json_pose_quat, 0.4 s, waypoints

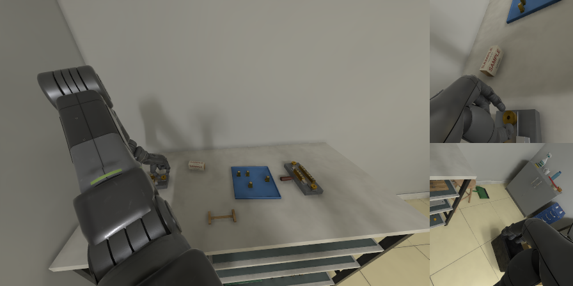R 318 -387 312, 1 0 -100, 100 0 1, 96, tips 15 -12 123, 21 106 124, 4 106 125, -13 107 122, -28 104 102. L 121 657 55, 0 0 -100, -100 -1 0, 13, tips 15 -28 124, 15 -66 125, 6 -45 63, -10 -43 56, -22 -42 51. Base. Head 56 32. Camera 52 75 577, 47 70 -54, 82 -57 -2
{"right": {"position": [0.318, -0.387, 0.312], "rotation": [0.003, 0.706, 0.708, 0.002], "gripper": 0.096, "thumb": [0.015, -0.012, 0.123], "index": [0.021, 0.106, 0.124], "middle": [0.004, 0.106, 0.125], "ring": [-0.013, 0.107, 0.122], "little": [-0.028, 0.104, 0.102]}, "left": {"position": [0.121, 0.657, 0.055], "rotation": [0.001, 0.711, -0.703, 0.001], "gripper": 0.013, "thumb": [0.015, -0.028, 0.124], "index": [0.015, -0.066, 0.125], "middle": [0.006, -0.045, 0.063], "ring": [-0.010, -0.043, 0.056], "little": [-0.022, -0.042, 0.051]}, "base": [0.000, 0.000, 0.000], "head": [0.969, 0.561]}

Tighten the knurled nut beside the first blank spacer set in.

{"right": {"position": [0.318, -0.388, 0.312]}, "left": {"position": [0.121, 0.656, 0.052], "rotation": [0.000, 0.864, -0.503, -0.001], "gripper": 0.017, "thumb": [0.015, -0.024, 0.124], "index": [0.015, -0.069, 0.125], "middle": [0.006, -0.043, 0.071], "ring": [-0.010, -0.041, 0.064], "little": [-0.021, -0.039, 0.057]}}
